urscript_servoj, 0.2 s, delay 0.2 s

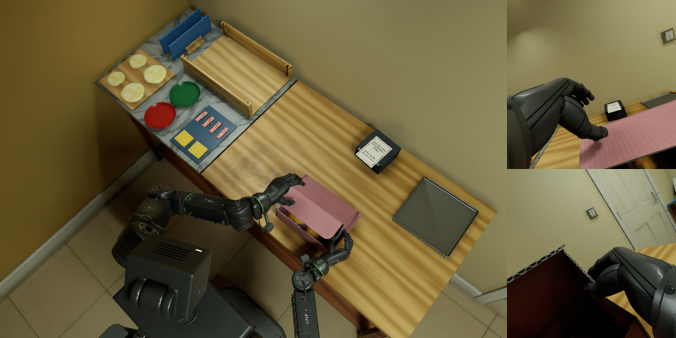R joints 5 25 -45 101 -73 -53 171, 530 -115 133, 87 48 -12, 49 -85 21, 2, tips 13 32 104, 17 47 105, 4 46 103, -10 51 102, -23 52 91. L joints 27 35 -52 131 -16 -68 80, 503 54 252, 59 -36 -72, -80 -15 -58, 54, tips 13 -6 105, 18 -72 106, 3 -72 105, -10 -72 103, -23 -74 92. Torso joints 811. Base. Camera 122 -218 1382, 28 34 -90, 67 -74 -7
servoj([0.0948, 0.4279, -0.7879, 1.7581, -1.2787, -0.9232, 2.9892]) # right
rq_move(249) # right
set_thumb([0.013, 0.032, 0.104]) # right
set_index([0.017, 0.047, 0.105]) # right
set_middle([0.004, 0.046, 0.103]) # right
set_ring([-0.010, 0.051, 0.102]) # right
set_little([-0.023, 0.052, 0.091]) # right
servoj([0.4764, 0.6061, -0.9104, 2.2941, -0.2869, -1.1790, 1.4037]) # left
rq_move(85) # left
set_thumb([0.013, -0.006, 0.105]) # left
set_index([0.018, -0.072, 0.106]) # left
set_middle([0.003, -0.072, 0.105]) # left
set_ring([-0.010, -0.072, 0.103]) # left
set_little([-0.023, -0.074, 0.092]) # left
set_torso([0.811])
set_base([0.000, 0.000, 0.0000])

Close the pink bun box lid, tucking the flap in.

servoj([0.0944, 0.4328, -0.7896, 1.7602, -1.2730, -0.9159, 2.9856]) # right
rq_move(255) # right
set_thumb([0.013, 0.040, 0.100]) # right
set_index([0.016, 0.036, 0.101]) # right
set_middle([0.003, 0.044, 0.103]) # right
set_ring([-0.010, 0.051, 0.101]) # right
servoj([0.6134, 0.4340, -1.0400, 2.2213, -0.2775, -1.3282, 1.2150]) # left
set_index([0.018, -0.073, 0.106]) # left
set_base([0.000, 0.000, -0.0002])
